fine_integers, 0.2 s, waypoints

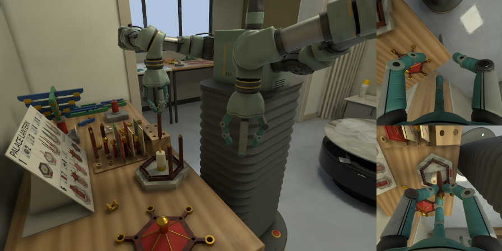R 415 -107 258, 0 -1 -100, -74 67 -1, 9, tips 0 -10 145, 12 8 146, -11 6 146. L 368 244 240, 0 0 -100, -92 39 0, 62, tips 0 39 147, 33 -20 147, -34 -19 147. Base. Camera 799 553 532, -57 -71 -41, -78 63 -2
41480,-10678,25832,12643,-28695,128,861,0,-976,14550,1223,790,14613,-1080,648,14618,36761,24355,24022,17355,-26163,31,6176,0,3862,14681,3344,-1994,14658,-3409,-1911,14663,0,0,0

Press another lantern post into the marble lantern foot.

39901,-8626,20318,12822,-28633,-2,3129,0,1764,12570,-2211,-1328,11476,2447,-1336,11390,36763,24341,24022,17360,-26170,14,6208,0,3863,14686,3300,-2010,14685,-3459,-1868,14680,0,1,1
